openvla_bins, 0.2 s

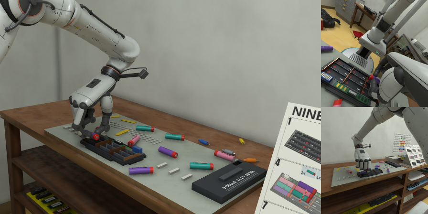R -210 94 1049, -6 97 25, -70 14 -70, 2, tips 25 49 155, 26 82 157, 9 64 89, -14 61 80, -31 59 73. Base. Camera 437, 5 -96 -28

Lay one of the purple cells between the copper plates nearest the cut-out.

128 128 128 128 128 128 0 128 128 128 128 128 128 128 128 128 128 128 128 128 128 128 128 128 128
